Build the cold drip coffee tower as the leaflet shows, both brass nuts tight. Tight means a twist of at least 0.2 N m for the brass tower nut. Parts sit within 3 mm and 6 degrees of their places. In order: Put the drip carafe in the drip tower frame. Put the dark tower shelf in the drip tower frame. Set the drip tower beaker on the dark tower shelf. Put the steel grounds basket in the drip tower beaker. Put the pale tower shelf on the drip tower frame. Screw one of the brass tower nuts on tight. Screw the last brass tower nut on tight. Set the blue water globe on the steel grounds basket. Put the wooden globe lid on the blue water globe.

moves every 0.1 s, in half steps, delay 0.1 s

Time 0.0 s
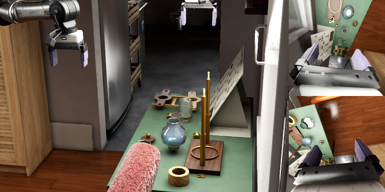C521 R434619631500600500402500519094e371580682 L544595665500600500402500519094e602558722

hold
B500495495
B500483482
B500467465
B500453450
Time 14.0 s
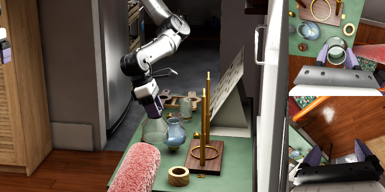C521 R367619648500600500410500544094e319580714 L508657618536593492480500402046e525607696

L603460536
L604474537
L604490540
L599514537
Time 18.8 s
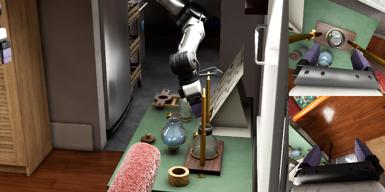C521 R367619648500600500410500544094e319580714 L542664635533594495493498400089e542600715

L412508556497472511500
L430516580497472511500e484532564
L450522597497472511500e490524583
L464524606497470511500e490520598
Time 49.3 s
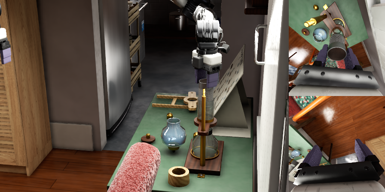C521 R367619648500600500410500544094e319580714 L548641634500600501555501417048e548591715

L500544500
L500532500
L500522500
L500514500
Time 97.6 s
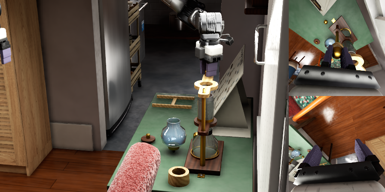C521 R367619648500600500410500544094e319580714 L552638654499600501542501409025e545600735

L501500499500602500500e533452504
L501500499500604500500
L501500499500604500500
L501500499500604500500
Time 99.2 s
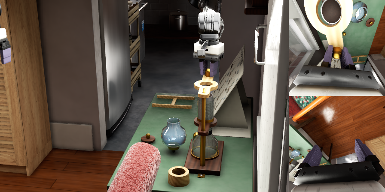C521 R367619648500600500410500544094e319580714 L553638654501600500418501557025e556582735

L500498500500566500500e494512503
L499500499500552500500
L499500499500528500500
hold
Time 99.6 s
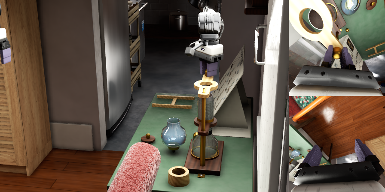C521 R367619648500600500410500544094e319580714 L552638654501600500449500586024e556582735

hold
L500500500500502500522
hold
hold
hold
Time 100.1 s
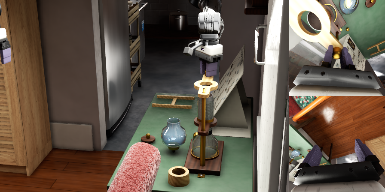C521 R367619648500600500410500544094e319580714 L552638654501600500451500587028e556582735

hold
hold
L500498500
L500488500
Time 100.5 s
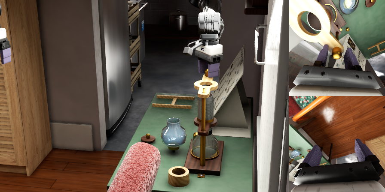C521 R367619648500600500410500544094e319580714 L552638654501600500452500588046e556582735

L500474500
L500458500
L499446504500498500500e497504508
L489450523500494500500e487524524
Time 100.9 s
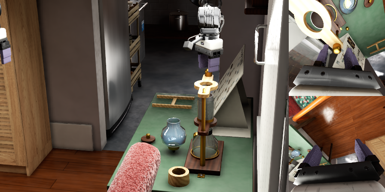C521 R367619648500600500410500544094e319580714 L552632654501600500452501588046e557581736

L477464542500490500500
L464482566500484500500
L459498580500482500500
L459524580501482501500
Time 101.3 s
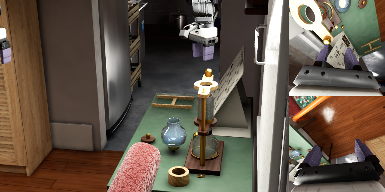C521 R367619648500600500410500544094e319580714 L547625664501600499445501583046e554585744

L466550568501482501500
L476580547501480501500
L486600531500480500500
L491610517500480500500
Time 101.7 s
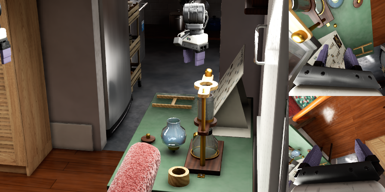C521 R367619648500600500410500544094e319580714 L541637676501600500434501575046e549590757

L496610507500480500500
L501610499499480501500
L503610497499480501500e460552491
L504610499500480500500e459554487
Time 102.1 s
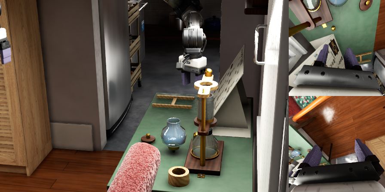C521 R367619648500600500410500544094e319580714 L541660678500600500424500565046e542599759

L503608497500480500500e469542480
L506604494499480499500e475534474
L509600492499480499500
L511590489500482500500
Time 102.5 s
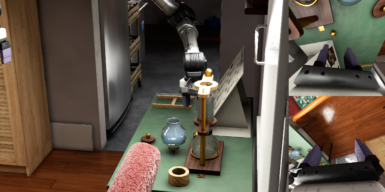C521 R367619648500600500410500544094e319580714 L542682677500600500415501553046e535608755

L516574485500486500500
L516552485499492499500
L511534489499496499500
L506520497
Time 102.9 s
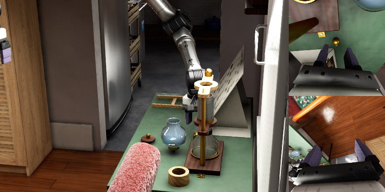C521 R367619648500600500410500544094e319580714 L544696674500600499411501546046e530614747

L501508499
hold
L500500500
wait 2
L500506500
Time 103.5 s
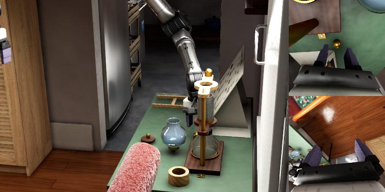C521 R367619648500600500410500544094e319580714 L545698674500600499411501546046e529615746

L501514501500498500500
L500528503501498501500
L500538503501498501500
L500544500
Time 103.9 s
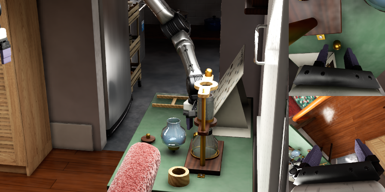C521 R367619648500600500410500544094e319580714 L545702674500600500411500545046e528616744

L500542500
L500532500
L500520500
L500510500
